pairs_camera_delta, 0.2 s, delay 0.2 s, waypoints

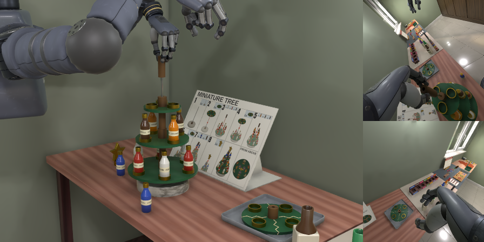R 57 -208 1063, 18 77 61, 90 11 -41, 43, tips 14 18 124, 24 75 125, 6 76 125, -10 40 66, -22 39 60. L -62 -202 1469, 0 97 25, -65 -19 74, 16, tips 14 -29 124, 24 -60 126, 6 -59 125, -10 -43 56, -22 -42 51. Base. Camera 1409, 0 -97 -26

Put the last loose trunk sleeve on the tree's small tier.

R: position x=+0 y=+0 z=+0 grip=+1 thumb thumb_x=+0 thumb_y=+0 thumb_z=+0 index index_x=+0 index_y=+0 index_z=+0 middle middle_x=+0 middle_y=+0 middle_z=+0 ring ring_x=+0 ring_y=+0 ring_z=-1 little little_x=+0 little_y=+0 little_z=+0 | L: position x=-2 y=+3 z=+1 rotation rx=+0.1 ry=-0.4 rz=+0.4 grip=-14 thumb thumb_x=+2 thumb_y=-15 thumb_z=-4 index index_x=-2 index_y=+9 index_z=-3 middle middle_x=+0 middle_y=+4 middle_z=-1 ring ring_x=+0 ring_y=+0 ring_z=+0 little little_x=+0 little_y=+0 little_z=+0 | base forward=+0 left=+0 turn_left=+0.0
